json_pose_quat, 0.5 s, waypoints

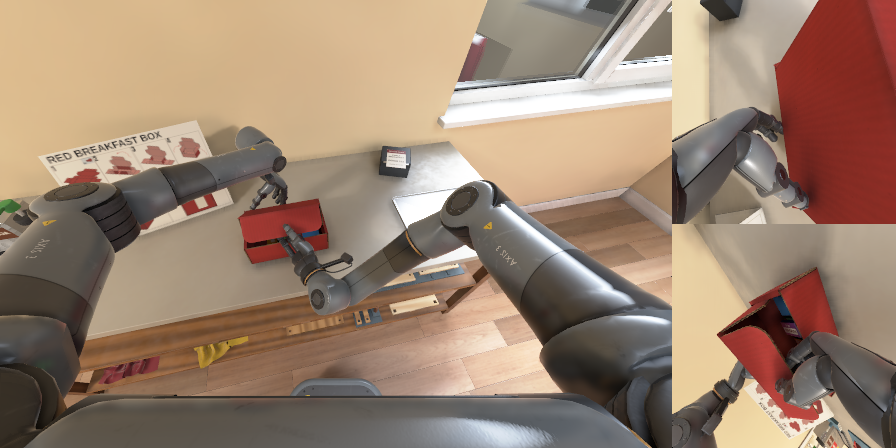R 513 133 152, 63 60 49, 53 13 -84, 0, tips 18 43 121, 24 55 123, 6 57 122, -13 57 121. L 651 221 103, -26 46 -85, -62 59 52, 88, tips 17 5 124, 28 -100 125, 6 -99 125, -17 -99 121. Base. Head 0 52. Camera 125 0 668, 62 0 -79, 0 -100 0
{"right": {"position": [0.513, 0.133, 0.152], "rotation": [0.739, -0.488, 0.130, -0.447], "gripper": 0.000, "thumb": [0.018, 0.043, 0.121], "index": [0.024, 0.055, 0.123], "middle": [0.006, 0.057, 0.122], "ring": [-0.013, 0.057, 0.121]}, "left": {"position": [0.651, 0.221, 0.103], "rotation": [0.037, 0.360, -0.891, -0.274], "gripper": 0.088, "thumb": [0.017, 0.005, 0.124], "index": [0.028, -0.100, 0.125], "middle": [0.006, -0.099, 0.125], "ring": [-0.017, -0.099, 0.121]}, "base": [0.000, 0.000, 0.000], "head": [-0.002, 0.907]}

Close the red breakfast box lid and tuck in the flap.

{"right": {"position": [0.519, 0.134, 0.149], "rotation": [0.741, -0.480, 0.122, -0.453], "thumb": [0.023, 0.071, 0.104], "index": [0.022, 0.035, 0.113], "middle": [0.006, 0.052, 0.119], "ring": [-0.014, 0.054, 0.120]}, "left": {"position": [0.649, 0.221, 0.102], "rotation": [0.040, 0.354, -0.893, -0.274], "gripper": 0.086, "thumb": [0.017, 0.005, 0.123], "index": [0.028, -0.094, 0.126], "middle": [0.006, -0.098, 0.124]}, "base": [0.000, 0.000, -0.001]}
